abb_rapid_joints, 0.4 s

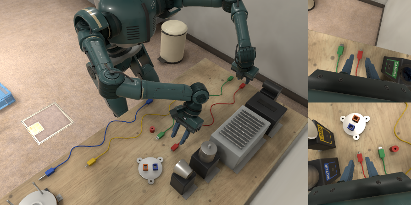R joints 89 24 -97 74 -104 100 -41, 552 -209 842, 2 -39 -92, -100 -1 -1, 34. L joints 100 31 -115 79 -94 89 -42, 544 270 841, 0 40 -92, 100 2 1, 34. Torso joints 303. Base. Camera 852 -657 1653, -46 47 -75, 70 72 2
T_ROB_R: MoveAbsJ [89.3,24.5,-97.3,73.9,-104.4,99.6,-41.4], vmax, fine, tool0;
T_ROB_R: g_MoveTo 34.4;
T_ROB_L: MoveAbsJ [100.0,30.8,-115.1,78.6,-93.9,89.3,-42.3], vmax, fine, tool0;
T_ROB_L: g_MoveTo 33.8;
Set_torso [302.8];
Set_base [0.0,0.0,0.0];

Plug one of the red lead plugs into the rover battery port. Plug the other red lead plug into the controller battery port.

T_ROB_R: MoveAbsJ [85.6,25.0,-99.0,72.9,-106.7,95.4,-41.4], vmax, fine, tool0;
T_ROB_L: MoveAbsJ [95.9,30.9,-116.4,76.7,-96.3,85.3,-42.4], vmax, fine, tool0;
Set_base [-0.2,-0.1,0.0];
